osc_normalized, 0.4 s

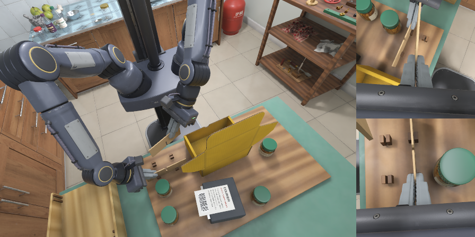R 483 -205 60, -1 55 -84, 100 1 0, 2. L 428 -87 195, 18 -53 -83, -95 -32 0, 2. Base. Camera 744 -127 719, -56 14 -82, 39 91 -12

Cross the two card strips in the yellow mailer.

[0.003, 0.002, 0.082, 0.000, 0.000, 0.000, 1.00, 0.018, 0.260, 0.125, 0.006, 0.011, 0.548, 0.99, 0.000, 0.000, 0.000]
